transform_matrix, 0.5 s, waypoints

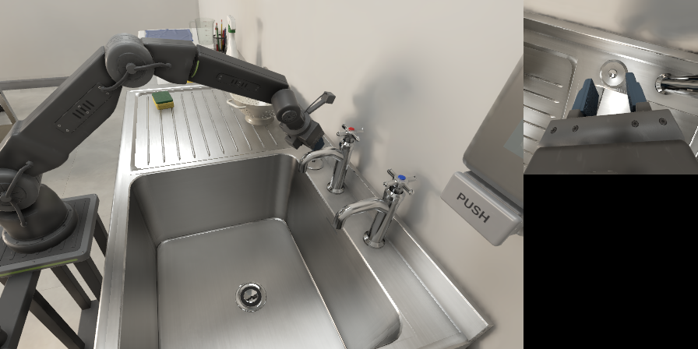R 659 70 370, 57 27 -78, 42 -91 0, 45. Camera 318 -528 803, 25 73 -64, 96 -29 4
matrix: 0.703 0.422 0.572 0.659 0.326 -0.907 0.267 0.070 0.632 -0.002 -0.775 0.370; gripper: 0.045

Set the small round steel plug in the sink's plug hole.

matrix: 0.703 0.421 0.572 0.691 0.326 -0.907 0.267 0.084 0.632 -0.002 -0.775 0.315
